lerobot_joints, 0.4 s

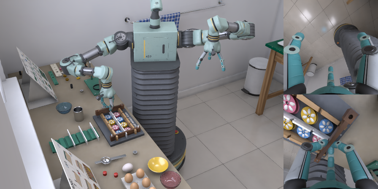R joints 50 66 -57 136 -145 116 -1, 343 -297 64, 6 3 -100, -89 -45 -6, 6, tips 0 -17 147, 5 5 146, -7 5 145. L joints 125 58 -89 118 -111 138 -58, 357 289 355, 0 0 -100, 34 -94 0, 142, tips 0 82 147, 71 -41 147, -71 -41 147. Torso joints 325. Base. Camera 1874 -145 1200, -83 3 -56, 4 100 -1
{"right_j1.pos": 49.8, "right_j2.pos": 66.4, "right_j3.pos": -57.1, "right_j4.pos": 136.0, "right_j5.pos": -144.6, "right_j6.pos": 115.7, "right_j7.pos": -1.3, "right_grip.pos": 4, "right_thumb_x.pos": 0.0, "right_thumb_y.pos": -16.8, "right_thumb_z.pos": 146.7, "right_index_x.pos": 4.5, "right_index_y.pos": 5.4, "right_index_z.pos": 145.8, "right_middle_x.pos": -7.4, "right_middle_y.pos": 5.3, "right_middle_z.pos": 145.5, "left_j1.pos": 124.5, "left_j2.pos": 58.4, "left_j3.pos": -88.9, "left_j4.pos": 117.7, "left_j5.pos": -111.0, "left_j6.pos": 137.6, "left_j7.pos": -57.9, "left_grip.pos": 100, "left_thumb_x.pos": 0.0, "left_thumb_y.pos": 82.0, "left_thumb_z.pos": 146.6, "left_index_x.pos": 71.1, "left_index_y.pos": -41.0, "left_index_z.pos": 146.5, "left_middle_x.pos": -71.1, "left_middle_y.pos": -41.0, "left_middle_z.pos": 146.5, "t1.pos": 325.5, "forward.pos": 0.0, "left.pos": 0.0, "turn_left.pos": 0.0}

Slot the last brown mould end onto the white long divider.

{"right_j1.pos": 51.6, "right_j2.pos": 66.6, "right_j3.pos": -56.6, "right_j4.pos": 136.2, "right_j5.pos": -143.4, "right_j6.pos": 117.2, "right_j7.pos": -2.1, "right_grip.pos": 18, "right_thumb_x.pos": 0.0, "right_thumb_y.pos": -28.9, "right_thumb_z.pos": 146.7, "right_index_x.pos": 20.5, "right_index_y.pos": 13.0, "right_index_z.pos": 145.9, "right_middle_x.pos": -19.9, "right_middle_y.pos": 11.7, "right_middle_z.pos": 146.0, "left_j1.pos": 124.5, "left_j2.pos": 58.4, "left_j3.pos": -88.9, "left_j4.pos": 117.7, "left_j5.pos": -111.0, "left_j6.pos": 137.6, "left_j7.pos": -58.0, "left_grip.pos": 100, "left_thumb_x.pos": 0.0, "left_thumb_y.pos": 82.0, "left_thumb_z.pos": 146.6, "left_index_x.pos": 71.1, "left_index_y.pos": -41.0, "left_index_z.pos": 146.5, "left_middle_x.pos": -71.1, "left_middle_y.pos": -41.1, "left_middle_z.pos": 146.5, "t1.pos": 325.5, "forward.pos": -0.2, "left.pos": -0.1, "turn_left.pos": 0.0}
